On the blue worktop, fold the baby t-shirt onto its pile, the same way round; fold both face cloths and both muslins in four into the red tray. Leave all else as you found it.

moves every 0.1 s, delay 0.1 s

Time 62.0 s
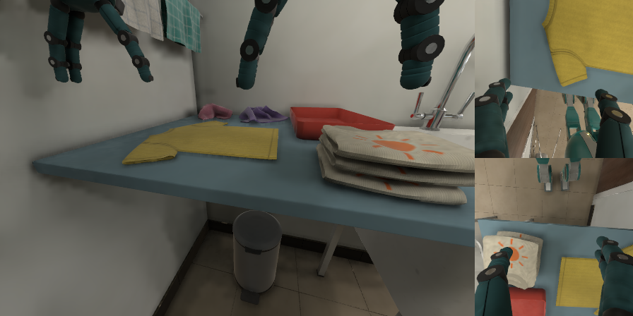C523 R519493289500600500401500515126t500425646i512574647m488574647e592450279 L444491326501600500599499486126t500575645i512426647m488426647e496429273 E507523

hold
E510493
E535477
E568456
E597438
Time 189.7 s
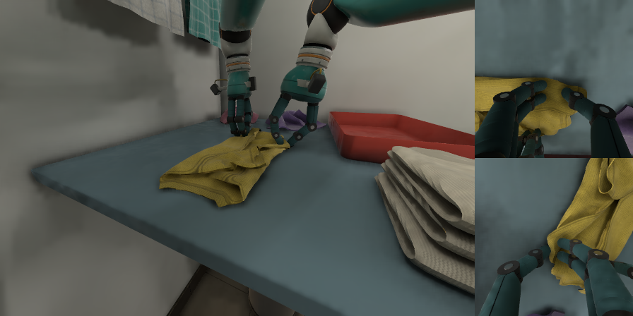C523 R529522337480598502402480508007t500488645i512513647m488511647e582468273 L506524357511599495542500591022t500520645i512481646m488481647e502455286 E517523

Rt500505500i500494499 Li500499501
R502501500t500505500i500494500m500494500
Rt500506500i500495500m500494500
Rt500507499i500494499m500493499
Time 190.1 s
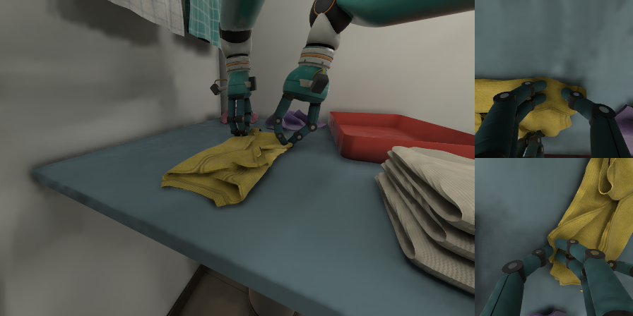C523 R530523337480598502402480508000t500491646i512509647m488508648e583468273 L506524357511599495542500591022t500520645i512481647m488481647e502455286 E517523

R501501501t500502499i500495499m500495498 Lt500501500
Rt500515493i500488495m500486494
Rt500525485i500479489m500478488
Rt500533478i500473485m500471484
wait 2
R502499499
R504497498502501499500
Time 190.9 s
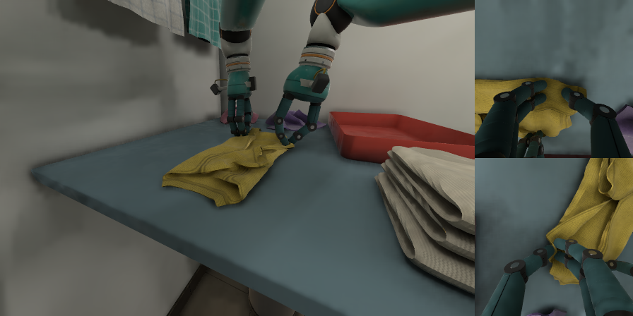C523 R530522337480598502402480508000t500492647i512508647m488507648e583468273 L506524356511599495542500591022t500520645i512481647m488481647e502455286 E517523

R505494497504501499500m500472484
R505491496504500499500t500531480
R504489496503500499500
R502489497e507490497
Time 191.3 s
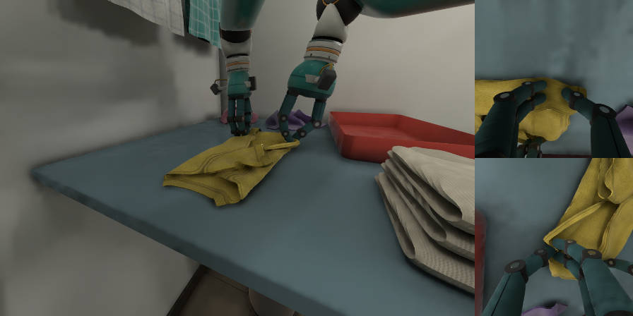C523 R532520335481598506402481508000t500494646i512506647m488505648e587467271 L506524356511599495542500591022t500520645i512481647m488481647e502455286 E517523

R502489497501500500500
R502489497
R501490498
R500493499 Li500498500
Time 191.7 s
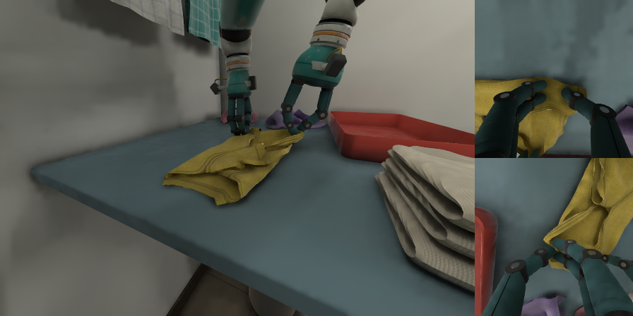C523 R533514334482598509402481507000t500494646i512506647m488505648e590463270 L506524357511599495542500591022t500520645i512481647m488481647e502455286 E517523

R500497499
hold
hold
Li500499501
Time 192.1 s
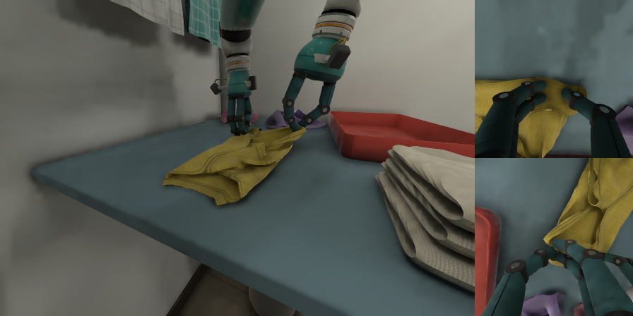C523 R533513333482598508402481508000t500494646i512506647m488505648e590462270 L506524357511599495542500591022t500520645i512481646m488481647e502455286 E517523

hold
R498497501
R496494501
R494490501
R493487501 Lt500500501
R491486502 Li500499501
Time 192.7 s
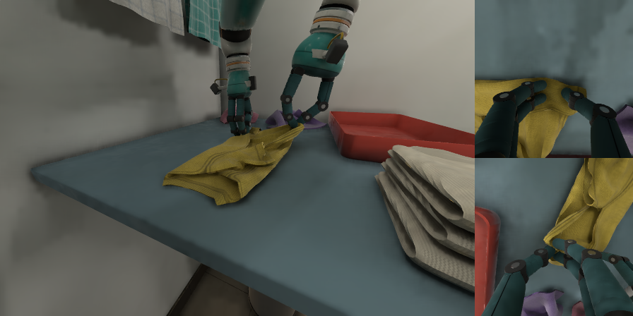C523 R531510334482598508402481507000t500494646i512506647m488505648e588460271 L506524357511599495542500591022t500520645i512481646m488481647e502455286 E517523

R490487502501500501500
R490488502501500502500
R490489501501500503500
R492491501
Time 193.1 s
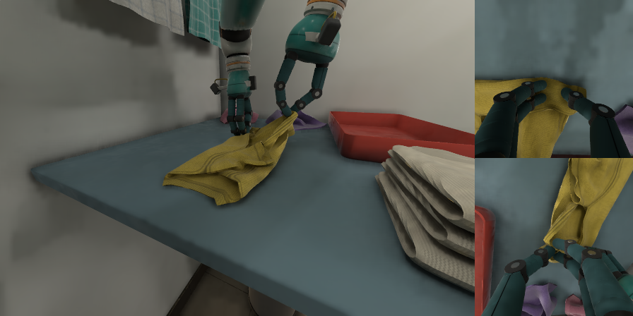C523 R527505334480598509402480507000t500494646i512506647m488505648e586459271 L506524357511599495542500591022t500520646i512481647m488481647e502455286 E517523

R494494501501500502500 Lt500501500
R497497501
Lt500501499
R500500501
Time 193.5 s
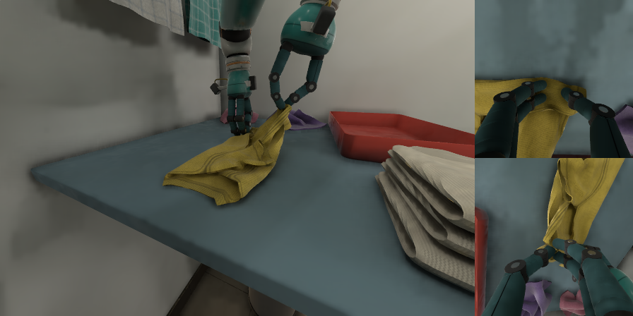C523 R524502335477597510403477507000t500494646i512506647m488505648e585458272 L506524357511599495542500591022t500520646i512481647m488481647e502455286 E517523

hold
hold
R500500500501499498500
R501500500503497496500
R501501499506494494500
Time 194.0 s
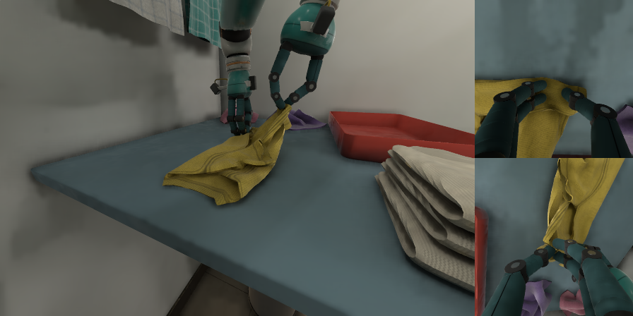C523 R524502335478597511403478506000t500494646i512506647m488505648e585458272 L506524357511599495542500591023t500520645i512481647m488481647e502455286 E517523

R501501499507492493500
R501501499508491493500 Lt500500501
R501501499508491492500
R501502499508492492500
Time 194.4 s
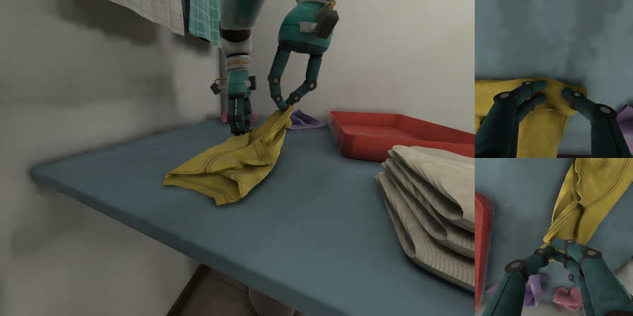C523 R525502335486597519401487494000t500494646i512506647m488505648e586456271 L506524357511599495543500591023t500520645i512481647m488481647e502455286 E517523

R501502499508492492500e502493498
R501502499507492492500
R501501500507492493500
R502503499507491493500
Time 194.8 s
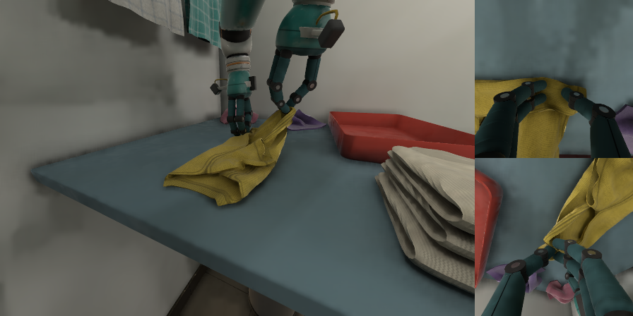C523 R525503334497595530402503480000t500494646i512506647m488505648e587454270 L506524357511599495543500591022t500520646i512481647m488481647e502455286 E517523

R502502499508491492500
R501502499505495494500
R500501500502498498500 Li500498500
hold
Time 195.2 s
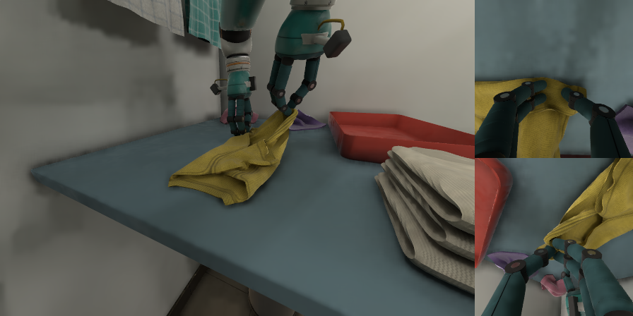C523 R526504334502592538405514471000t500494646i512506647m488505648e588453270 L506524357511599495542500591022t500520646i512481647m488481647e502455286 E517523

hold
Lt500500499
hold
Li500499501
hold
R502501500501498499500
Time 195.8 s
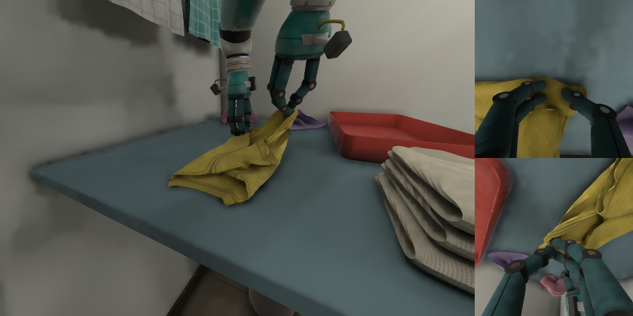C523 R526504334502592539405514471000t500494646i512506647m488505648e588453270 L506524357511599495542500591022t500520645i512481646m488481647e502455286 E517523

R503502499502495497500 Lt500501501
R504504498503493496500
R505505498504491495500
R506506498504490495500
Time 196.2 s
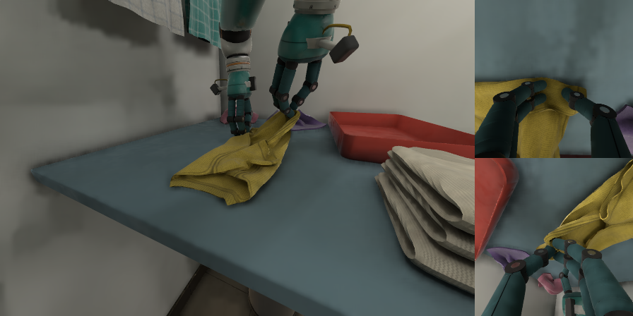C523 R528505334503591542409519464000t500494646i512506647m488505648e589453269 L506524356511599495542500591023t500520645i512481646m488481647e502455286 E517523

R506506498504490495500
R505506498505490495500
R504507498505490494500
R504507498504490494500
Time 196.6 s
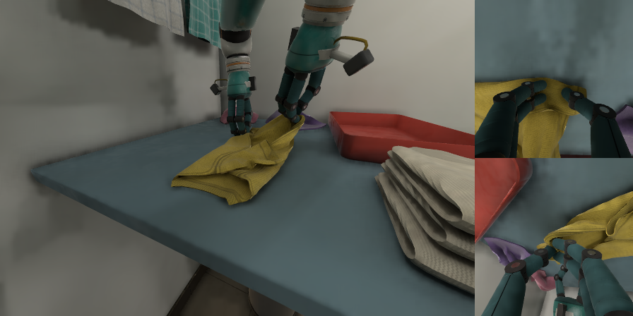C523 R530508333503587549419531451000t500494646i512506647m488505648e594455267 L506524356511599495542500591023t500520646i512481647m488481647e502455286 E517523

R504507498504491494500
R504508498503491493500
R503509498503491492500 Lt500499500
R503508497504491492500
